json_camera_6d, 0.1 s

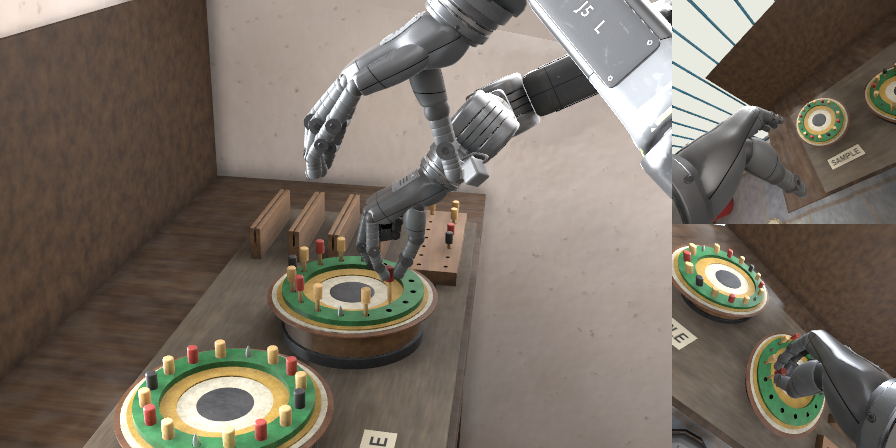R 73 60 1077, -3 92 39, -100 -4 3, 5, tips 15 37 124, 24 55 125, 6 58 125, -10 40 61, -21 40 56. L 45 -54 716, 0 92 39, 98 8 -20, 96, tips 15 12 123, 21 -106 124, 4 -106 125, -13 -107 122, -28 -104 102. Base. Camera 620, 0 -92 -39
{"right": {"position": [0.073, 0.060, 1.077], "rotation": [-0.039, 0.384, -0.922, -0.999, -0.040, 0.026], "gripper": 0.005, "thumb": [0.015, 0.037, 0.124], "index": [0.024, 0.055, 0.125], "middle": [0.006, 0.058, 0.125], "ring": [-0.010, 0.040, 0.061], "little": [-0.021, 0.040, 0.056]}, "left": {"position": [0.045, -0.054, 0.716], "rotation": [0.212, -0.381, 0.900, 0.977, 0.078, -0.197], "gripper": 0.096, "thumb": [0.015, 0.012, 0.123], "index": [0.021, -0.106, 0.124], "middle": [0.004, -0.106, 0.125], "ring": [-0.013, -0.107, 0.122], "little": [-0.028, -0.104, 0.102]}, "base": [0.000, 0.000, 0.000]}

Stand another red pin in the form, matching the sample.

{"right": {"position": [0.073, 0.062, 1.079], "rotation": [-0.039, 0.385, -0.922, -0.999, -0.040, 0.026], "gripper": 0.000, "thumb": [0.015, 0.042, 0.123], "index": [0.024, 0.054, 0.125], "middle": [0.006, 0.055, 0.124], "ring": [-0.010, 0.040, 0.062], "little": [-0.021, 0.040, 0.056]}, "left": {"position": [0.045, -0.054, 0.716], "rotation": [0.212, -0.380, 0.900, 0.977, 0.078, -0.197], "gripper": 0.096, "thumb": [0.015, 0.012, 0.123], "index": [0.021, -0.106, 0.124], "middle": [0.004, -0.106, 0.125], "ring": [-0.013, -0.107, 0.122], "little": [-0.028, -0.104, 0.102]}, "base": [0.000, 0.000, 0.000]}
